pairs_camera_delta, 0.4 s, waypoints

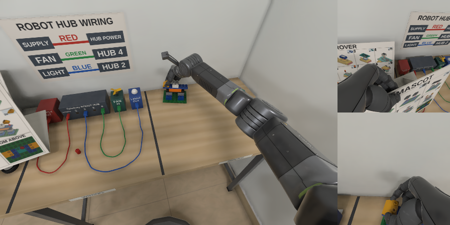R -10 -153 780, -47 56 69, 10 -74 67, 14, tips 16 27 124, 18 66 125, 7 45 63, -11 42 57, -22 42 52. L -638 -36 322, 65 53 55, 31 48 -82, 0, tips 15 -40 124, 21 -53 125, 4 -51 125, -12 -49 122, -28 -50 110. Base. Head -9 45. Camera 572, 1 -67 -74

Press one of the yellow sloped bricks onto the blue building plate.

R: position x=+2 y=+13 z=+10 rotation rx=-0.2 ry=+0.2 rz=-0.2 grip=-14 thumb thumb_x=+5 thumb_y=+41 thumb_z=-20 index index_x=+6 index_y=-42 index_z=-23 middle middle_x=+0 middle_y=+0 middle_z=+0 ring ring_x=+0 ring_y=+1 ring_z=-1 little little_x=+0 little_y=+0 little_z=+0 | L: position x=+0 y=+0 z=-1 rotation rx=-0.1 ry=+0.0 rz=+0.0 thumb thumb_x=+3 thumb_y=-38 thumb_z=-22 index index_x=-2 index_y=+25 index_z=-14 middle middle_x=+0 middle_y=+7 middle_z=-3 ring ring_x=+1 ring_y=+6 ring_z=-3 little little_x=+0 little_y=-1 little_z=+0 | base forward=+0 left=+0 turn_left=+0.0 | head pan=+0.1 tilt=-0.1
